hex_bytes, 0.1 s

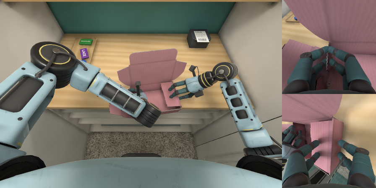R 170 518 305, -59 80 6, 80 58 18, 46, tips 18 -31 131, 19 31 131, -19 31 131, -19 -33 131. L -47 530 311, -33 60 72, 94 18 28, 0, tips 19 3 129, 19 -7 130, -19 -7 131, -19 6 130. Base. Head 0 60. Camera 584, 0 86 50, 100 0 0

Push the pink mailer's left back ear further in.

80B80082C7598207C695E800800800800800800800800800800800800800800800800800800FFF800800800800800800800800800800800800800800800800800
